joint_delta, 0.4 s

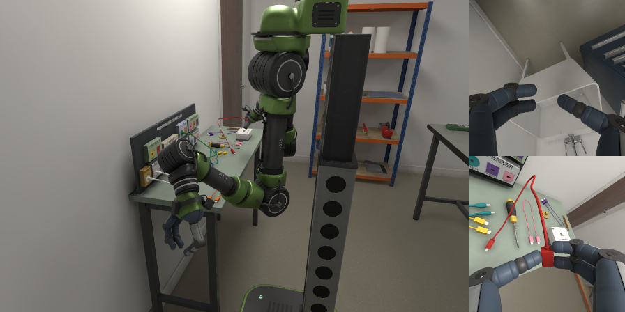R joints 67 -1 124 30 -102 20, 352 -635 1067, 55 -68 -49, -22 -68 70, 11, tips 0 -14 128, 12 14 130, -12 14 130. L joints 43 -5 135 -53 -115 -100, 253 520 1052, 9 28 -96, -85 52 7, 27, tips 0 22 129, 12 -21 131, -12 -21 130. Torso joints 703. Base. Camera -25 1064 1544, 24 -90 -37, -97 -26 0

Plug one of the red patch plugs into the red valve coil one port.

R552512492478486130489t500505498i500493497m500495497 L500500500500500500501t500501501i500499500m500500500 B500500500
